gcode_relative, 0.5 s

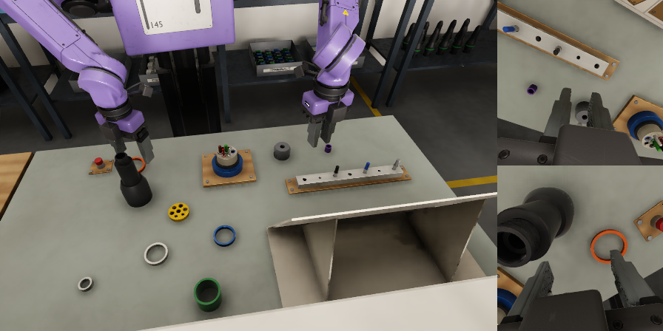R 456 -165 91, 0 0 -100, -58 -82 0, 74. L 571 270 141, 0 -1 -100, 16 -99 1, 24. Base. Camera 1044 -5 601, -67 15 -72, 23 97 -2

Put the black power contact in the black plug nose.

T2 G91 G1 X15.4 Y36.8 Z-46.7 A0.0 B0.0 C-7.0 S24.2
